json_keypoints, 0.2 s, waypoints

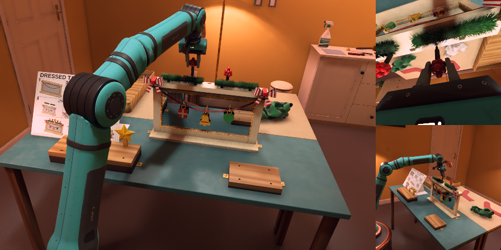R 853 -187 365, 39 0 -92, -4 100 -1, 34. Base. Camera -316 -377 739, 85 14 -50, 19 -98 5
{"arm": {"points": [806.5, -187.7, 475.7, 854.2, -214.2, 365.5, 852.1, -160.5, 364.7]}, "base": [0.0, 0.0, 0.000]}

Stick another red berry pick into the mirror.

{"arm": {"points": [807.3, -186.4, 469.8, 853.9, -209.2, 359.3, 852.5, -165.2, 358.5]}, "base": [-0.1, 0.0, 0.000]}
